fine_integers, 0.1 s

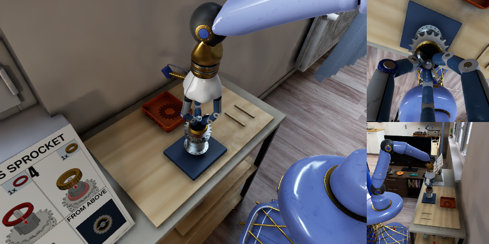R 485 84 169, 0 1 -100, -41 -91 -1, 15, tips 0 -14 147, 14 9 146, -13 7 146. Camera 311 477 635, 32 -58 -75, -86 -51 2
48518,8362,16870,-30636,6588,-46,1451,0,-1415,14694,1411,865,14588,-1308,746,14639

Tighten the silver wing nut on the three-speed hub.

48573,8350,16897,-29030,11817,-73,4,0,-964,14494,962,517,14388,-707,398,14389
